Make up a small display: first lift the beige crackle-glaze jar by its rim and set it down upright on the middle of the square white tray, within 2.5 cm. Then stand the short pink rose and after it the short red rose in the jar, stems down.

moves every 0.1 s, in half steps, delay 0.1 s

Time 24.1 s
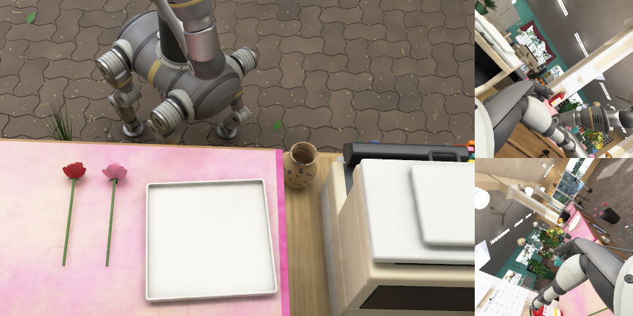C559 R447692472483483403402516514081t513490603i518589604m503590605r489590602l476588586e500767483 L559742538407483467466503594081t513510603i518411604m503411605r489410602l476412586e589813625

hold
R502502496
R504506490500498502500
R511516478500496506500m500499500r500499500
R517526467500492510500r500499500
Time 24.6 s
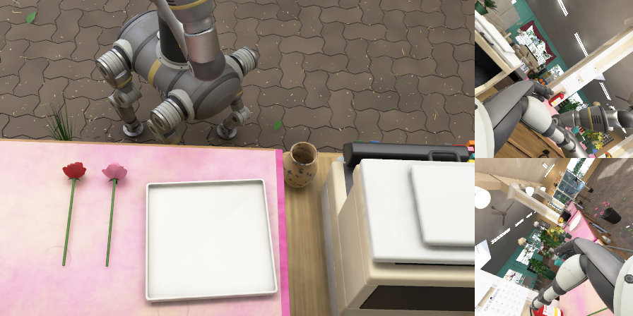C559 R447693471484483403402515513081t513490603i518589604m503590605r489590602l476588586e499768483 L559742538407483467466503594081t513510603i518411604m503411605r489410602l476412586e589813625

R526538451501488516500t500502501i500499500r500499500l500499501
R534548439501486520500t500507502i500496501m500498500r500498500l500498501
R544556435501484524500t500501500i500498501m500499500e467606531
R554562436501482526500t500499500i500499501r500500499l500501499e461608539
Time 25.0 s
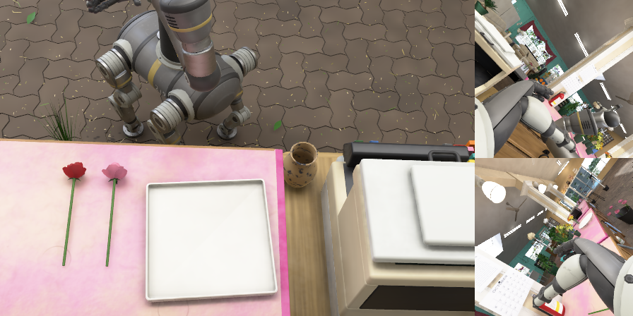C559 R454701460495483402400503504081t513493604i518586605m503588605r490588602l476586587e497783487 L559742538407483467466503594081t513510603i518411604m503411605r489410602l476412586e589813625

R560566444501482528500t499500500i500499500r500499500l500499500e458604547
R568570452501480528500t500501500i499500500l500501499e458598553
R573570462501478530500t500502501i500500499r500497500l500499501
R575572470501478530500t500507502i500501500m500498501r500497500l500498502
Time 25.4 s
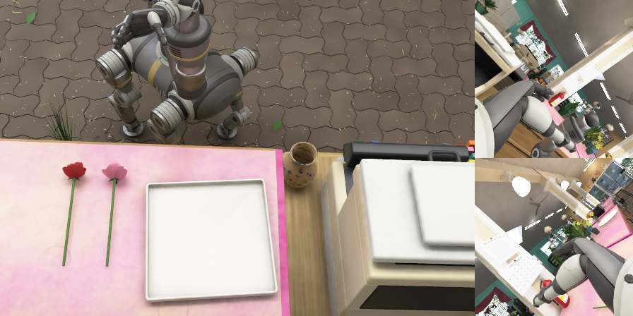C559 R468716448513484402402482490080t512493604i517585606m503588605r490586602l476586586e488805496 L559742538407483467466503594081t513510603i518411604m503411605r489410602l476412586e589813625

R577572481499478530500t500502500i500501500m500498500r500499500l500498501
R578572489501478530500i500499500m500499500r500499500l500498501e448562560
R578572499501478530500t500508501i500494501m500499500r500498500l500498501e446552556
R578574507501478532500t500499500i500501500m500499500e446546554
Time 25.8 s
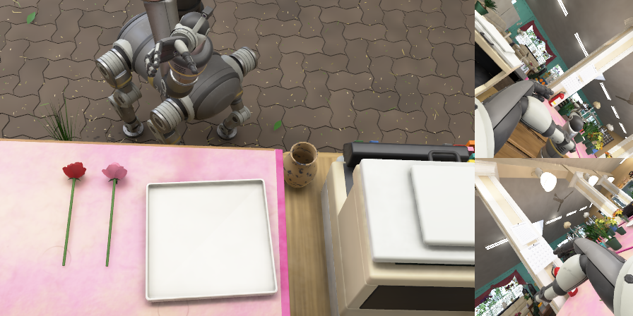C559 R486731445531489406411461475076t512497605i517584606m503586605r490584602l477582589e478820509 L559742538407483467466503594081t513510603i518411604m503411605r489410602l476412586e589813625

R578574513501478532500t500500499i500499500m500496500r500497500l500499500e446540554
R576574516501478532500t500498499i500498499m500496500e444530550
R571572522501478532500t500501500i500498500m500496500r500497500l500499500e442524546
R567574526501478532500t500501500m500496500e443520542
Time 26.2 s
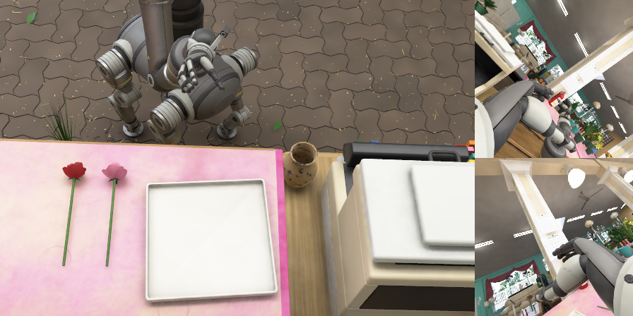C559 R502747448547499412428442462071t513498605i517580606m503582606r490581602l477579590e467829521 L559742538407483467466503594081t513510603i518411604m503411605r489410602l476412586e589813625

R565574530501478532500t500502500i500498499m500496500r500498500l499501500e443516538
R561574536501478532500t500502500r500498500e443510532
R557572540501478532500t500503500i500497500m500497500r500498500l499501500e441506528
R553574542501476532500m500499500r500497500l500499500e443500524
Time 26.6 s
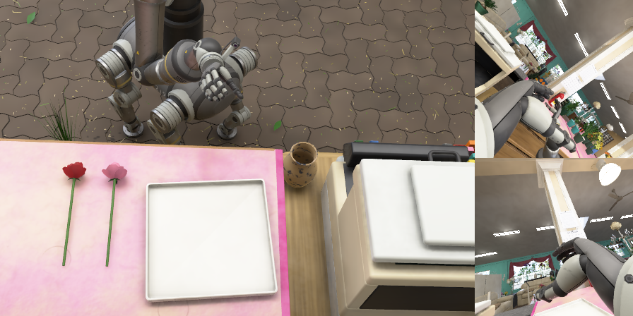C559 R516764456559512421451428452065t513500605i517578605m503578606r490578602l477579590e455832529 L559742538407483467466503594081t513510603i518411604m503411605r489410602l476412586e589813625

R549574542501476532500t500512501i500494501m500497500e441496520
R543574543501478532500t500501500i500497500e444492514
R539574545501478532500t500500499i500498500m500497500r500498500l500499501e444490508
R537574545501478532500i500502500m500499500r500497500l500498501e448486500
